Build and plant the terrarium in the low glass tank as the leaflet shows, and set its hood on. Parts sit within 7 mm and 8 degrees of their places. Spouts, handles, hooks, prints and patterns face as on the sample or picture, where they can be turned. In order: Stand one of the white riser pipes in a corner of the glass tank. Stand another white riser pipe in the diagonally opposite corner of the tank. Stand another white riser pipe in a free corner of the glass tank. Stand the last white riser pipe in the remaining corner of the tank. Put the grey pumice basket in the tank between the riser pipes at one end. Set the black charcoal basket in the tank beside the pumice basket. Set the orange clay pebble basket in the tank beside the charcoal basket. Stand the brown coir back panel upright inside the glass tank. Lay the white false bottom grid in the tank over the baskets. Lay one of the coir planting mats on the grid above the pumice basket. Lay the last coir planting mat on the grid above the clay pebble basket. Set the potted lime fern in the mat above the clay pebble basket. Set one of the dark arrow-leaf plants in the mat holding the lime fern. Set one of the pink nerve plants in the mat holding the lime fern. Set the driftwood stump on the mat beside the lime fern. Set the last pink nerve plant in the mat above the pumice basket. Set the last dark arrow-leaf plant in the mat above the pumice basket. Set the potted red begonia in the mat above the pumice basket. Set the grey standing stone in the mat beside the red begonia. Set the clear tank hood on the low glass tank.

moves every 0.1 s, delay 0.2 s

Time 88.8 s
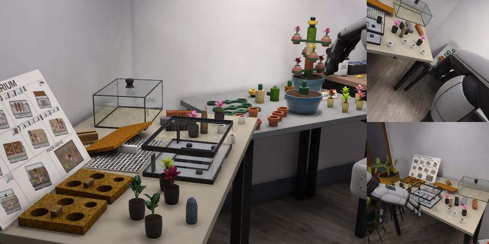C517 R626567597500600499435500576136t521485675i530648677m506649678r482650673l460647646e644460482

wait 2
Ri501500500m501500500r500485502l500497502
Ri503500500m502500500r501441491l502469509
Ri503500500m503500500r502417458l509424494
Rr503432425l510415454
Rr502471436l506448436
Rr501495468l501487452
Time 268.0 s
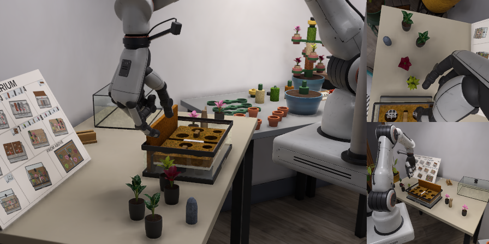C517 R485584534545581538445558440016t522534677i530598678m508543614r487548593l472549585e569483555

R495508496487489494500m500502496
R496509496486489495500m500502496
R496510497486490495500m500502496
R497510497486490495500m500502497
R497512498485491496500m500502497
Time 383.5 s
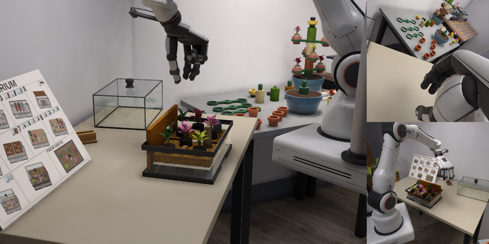C517 R499574629502600501560498580038t521537677i534596678m509596678r486557594l469556584e578478575

R474496532501482501500
R474497532501482502500
R474498532501482502500
R473498533500482502500
R473498534500481502500
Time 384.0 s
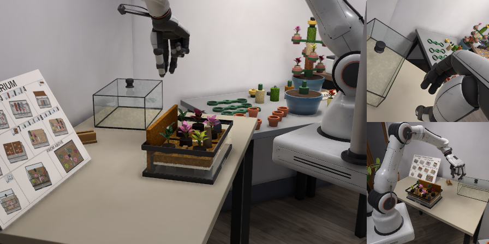C517 R484572647502600500529499596038t521537677i534596678m509596678r486557594l469556584e574481580

R472499535501481502500
R471500536501482502500
R470501538500482502500
R470502538500483502500
R470503537501485502500
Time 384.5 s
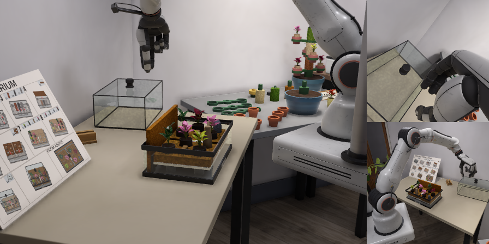C517 R468573666502600499494501600038t521537677i534596678m509596678r486557594l469556584e567487588

R473505534501488502500
R477506529501490502500
R484508521501493502500
R490508514501495502500
R496505507
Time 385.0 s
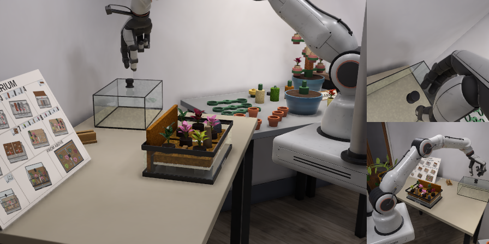C517 R453576683502600499470502595038t521537677i534596678m509596678r486557594l469556584e557501600

hold
R501499500
hold
R501500500
R501508500
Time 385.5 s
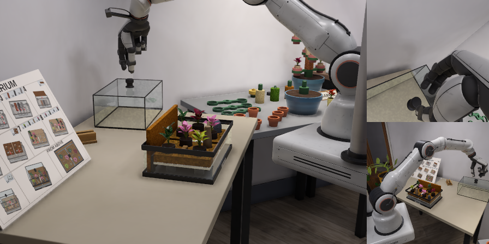C517 R451578686501600500467501594038t521537677i534596678m509596678r486557594l469556584e555505603

R501516500
R501521500
R502520500
R502516500
R502512500
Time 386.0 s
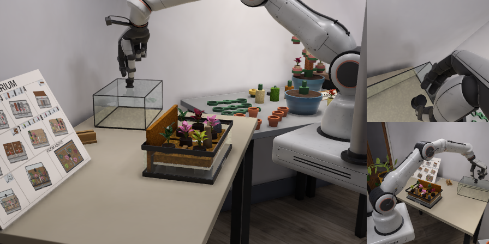C517 R451585686501600500467501594038t521537677i534596678m509596678r486557594l469556584e554506603

hold
R501500500
R501498500
hold
Rt500504500i500498500m500498500
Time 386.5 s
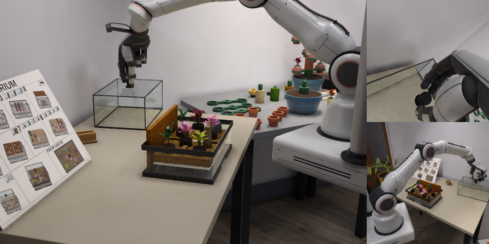C517 R451590686501600500467500594038t521537677i534596678m509596678r486557594l469556584e554506603

Rt500506500i500496500m500495500
Rt500506500i500496500
Rt500505500i500496500m500495500
Rt500499500i500496500m500495500
Ri500496500m500495500
Ri500495500m500495500
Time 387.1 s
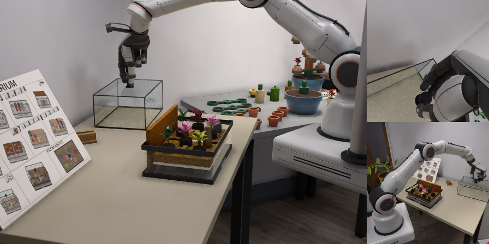C517 R451590686501600500467500594027t521542677i534591678m509590678r486557594l469556584e554506603

Ri500495500m501500500
Ri500495500m500501500
Rt500502500i499500500m500499500
Rt501511497i499496498m500494498r500500498l501500499
Rt501517496i498493498m500491497r500500496l501501496
Rt502518495i499492497m499491496r500500496
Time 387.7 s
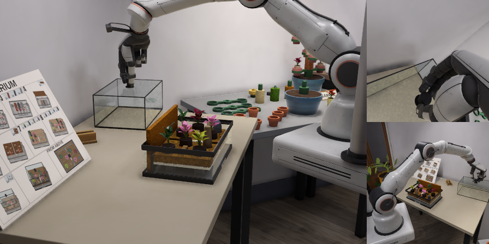C517 R451590686501600500467500594024t521541677i534585678m509587678r486557594l469556584e554506603

Rt502518495i498491497m499491496r500500496l501501496
Rr500500496l501501497
Rr500501496l501501497
Rr500501496l500501497
hold
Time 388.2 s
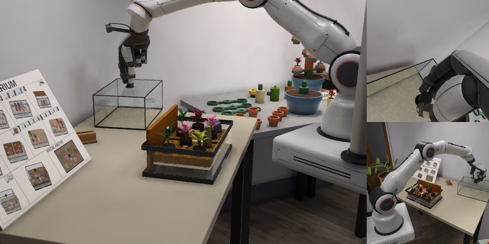C517 R451590686501600500467500594020t521543676i533584678m509586678r486557588l470557579e554506603

Rt501518495r500501496l500501497
hold
R502498500r499501497l500501497
hold
Rr499502498
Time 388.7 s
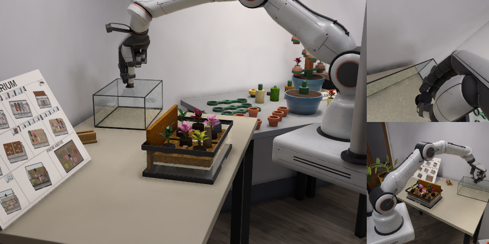C517 R451590686501600500467500594020t521543676i533584678m509586678r486559582l469559574e554506603

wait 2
R502491499
R502483499
R501476499t502519494m500491496r500501499
R502473498t502522494i499490497m500489496
R503471496t502524492i498489496m500488495
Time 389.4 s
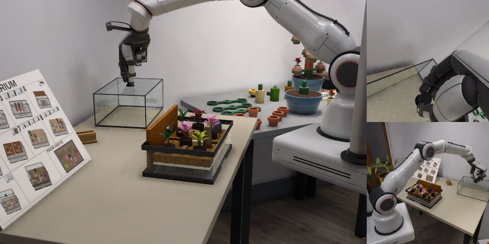C517 R451588686501600500467500594020t521543676i533584678m509586678r485560580l469559572e554505603

R504469494t502525492i498488496m499487494
R507466489500501500500
R510461484
R514458476
R517459470501501500500
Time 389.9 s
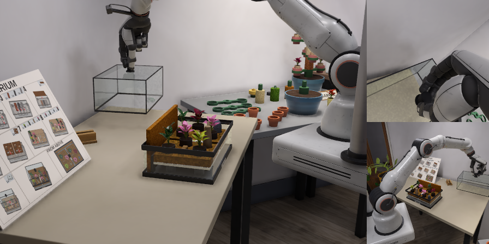C517 R453573683500600500468500595020t521544676i534585678m508586678r486561579l469559572e557500600

R519464465
R521467461500501500500
R522471459
R523474456500501500500
R524479455
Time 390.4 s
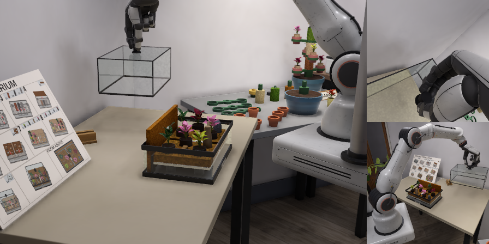C517 R461553666499600502469498595020t521544676i534585678m508586678r486561579l469559572e570485589

R525482455500501499500
R525484454499502499500
R525486453499502500500
R525489453
R525491452500501499500
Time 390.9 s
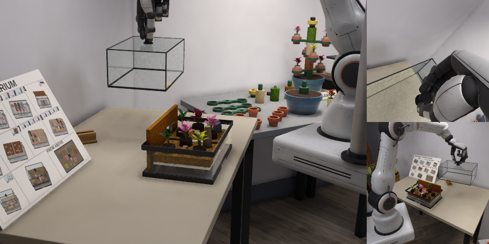C517 R473543641498600503472496596020t521544676i534584678m508586678r486561579l469559572e587474576

R525493452
R526495452499501499500
R526497452499501500500
R525500452500501500500
R524502454500501499500
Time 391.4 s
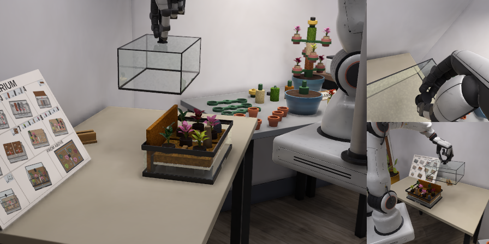C517 R486539615497600505474495596020t521544676i534584678m508586678r486561579l469559572e604470568

R523504456
R521506460499501499500
R519508464
R517510468
R515512472
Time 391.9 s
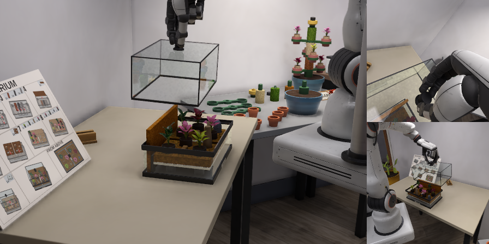C517 R498541591496600506476493597020t521544676i534584678m508586678r486561579l469559572e616469566

R513514478499501499500
R510516482
R507515489
R504513494
R502507498
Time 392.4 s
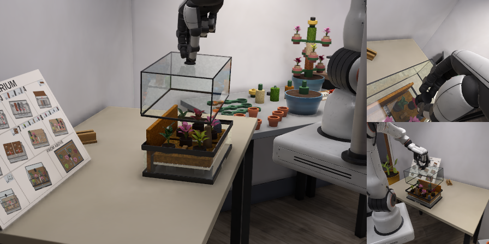C517 R505549576496600506477493597020t521544676i534584678m508586678r486561579l469559572e619469567

hold
hold
hold
hold
hold
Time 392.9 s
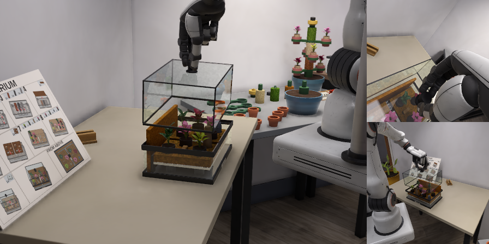C517 R506553574497600505477494597020t521544676i534584678m508586678r486561579l469559572e618469567

R501498501
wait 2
R501499501
R500500500501500501500
R500501499501501501500
R501502499501501501500
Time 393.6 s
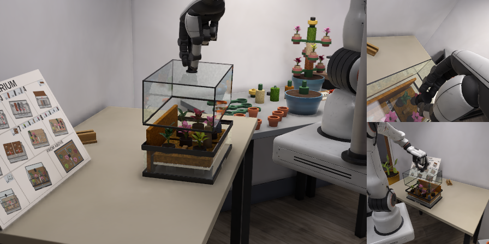C517 R506553575497600505477494597020t521544676i534584678m508586678r486561579l469559572e618469567

R501502500501501501500
R501501500
R501501500
R501502500
R501503500
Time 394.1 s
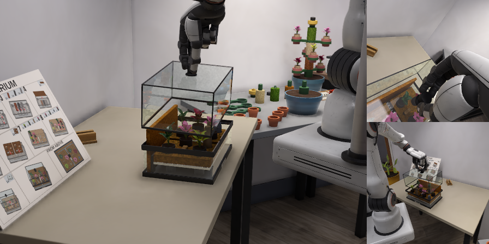C517 R506555574495600507478492597020t521544676i534584678m508586678r486561579l469559572e617469566

R501502502
R502502503
R502502504
R502502503
R502502502
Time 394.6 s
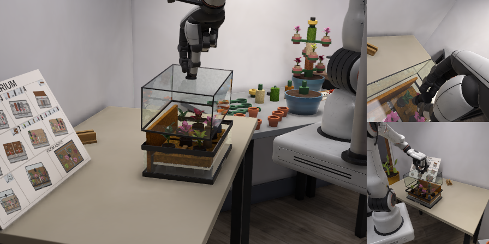C517 R506558575495600507478492597020t521544676i534584678m508586678r486561579l469559572e617469566

R501502501501500500500
R501503501
R501503500
R501503500
R501503500
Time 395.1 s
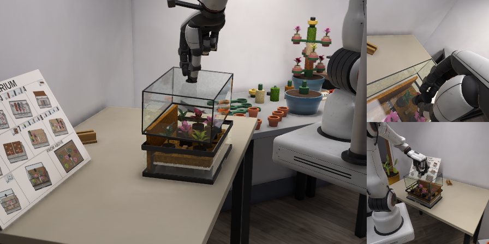C517 R506561575496600508478491597020t521544676i534584678m508586678r486561579l469559572e616469566

R501503501
R501503501
R501503501
R501503500
R502502499
